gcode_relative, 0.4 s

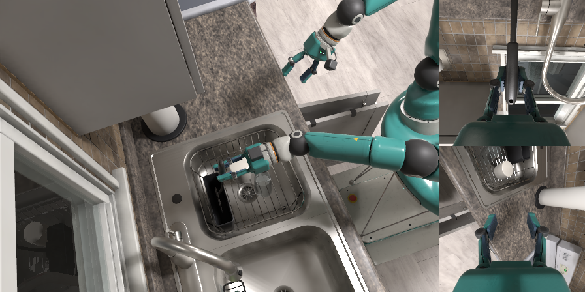R 493 -291 240, 63 6 -77, 76 -22 61, 60. L 798 -72 213, 100 1 -9, -1 100 1, 22. Camera 788 309 1138, -1 -45 -89, -95 28 -13

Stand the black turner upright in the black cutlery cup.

T1 G91 G1 X0.3 Y-0.1 Z0.0
T2 G91 G1 X-2.5 Y-0.1 Z-63.7 A0.0 B-1.7 C0.0 S0.3
